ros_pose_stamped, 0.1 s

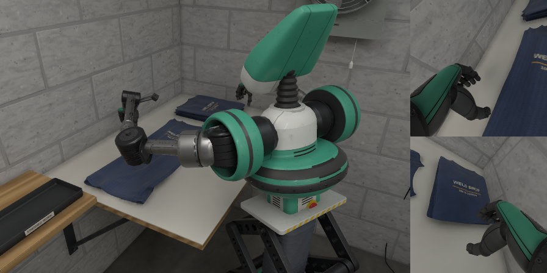R 689 -352 932, 7 0 -100, 100 4 7, 64, tips 15 7 124, 21 87 126, 4 86 125, -12 87 122, -28 90 109. L 715 251 921, 10 -5 -99, -99 13 -11, 65, tips 15 -7 124, 21 -87 125, 4 -87 125, -12 -87 122, -27 -89 109. Base. Camera -559 676 1563, 75 -47 -47, -53 -85 1
right_pose: {position: {x: 0.6887, y: -0.3521, z: 0.9319}, orientation: {x: 0.691, y: 0.722, z: 0.022, w: 0.026}}
right_gripper: {position: 0.0645}
right_thumb: {thumb_x: 0.0152, thumb_y: 0.0072, thumb_z: 0.1244}
right_index: {index_x: 0.0208, index_y: 0.0868, index_z: 0.1257}
right_middle: {middle_x: 0.0041, middle_y: 0.0865, middle_z: 0.1254}
right_ring: {ring_x: -0.0121, ring_y: 0.0869, ring_z: 0.1220}
right_little: {little_x: -0.0279, little_y: 0.0895, little_z: 0.1089}
left_pose: {position: {x: 0.7150, y: 0.2511, z: 0.9214}, orientation: {x: -0.656, y: 0.752, z: -0.052, w: 0.022}}
left_gripper: {position: 0.0650}
left_thumb: {thumb_x: 0.0147, thumb_y: -0.0069, thumb_z: 0.1241}
left_index: {index_x: 0.0211, index_y: -0.0870, index_z: 0.1251}
left_middle: {middle_x: 0.0038, middle_y: -0.0868, middle_z: 0.1252}
left_ring: {ring_x: -0.0123, ring_y: -0.0870, ring_z: 0.1217}
left_little: {little_x: -0.0272, little_y: -0.0889, little_z: 0.1093}
base: {forward: 0.0000, left: 0.0000, turn_left: 0.000}

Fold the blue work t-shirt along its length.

right_pose: {position: {x: 0.6886, y: -0.3529, z: 0.9317}, orientation: {x: 0.691, y: 0.722, z: 0.021, w: 0.025}}
right_gripper: {position: 0.0647}
right_middle: {middle_x: 0.0043, middle_y: 0.0869, middle_z: 0.1255}
right_ring: {ring_x: -0.0121, ring_y: 0.0871, ring_z: 0.1220}
right_little: {little_x: -0.0276, little_y: 0.0887, little_z: 0.1088}
left_pose: {position: {x: 0.7148, y: 0.2504, z: 0.9220}, orientation: {x: -0.656, y: 0.752, z: -0.053, w: 0.022}}
left_thumb: {thumb_x: 0.0148, thumb_y: -0.0070, thumb_z: 0.1241}
left_index: {index_x: 0.0206, index_y: -0.0869, index_z: 0.1246}
left_middle: {middle_x: 0.0038, middle_y: -0.0868, middle_z: 0.1251}
left_ring: {ring_x: -0.0122, ring_y: -0.0867, ring_z: 0.1216}
left_little: {little_x: -0.0271, little_y: -0.0890, little_z: 0.1096}
base: {forward: -0.0018, left: 0.0052, turn_left: -0.028}
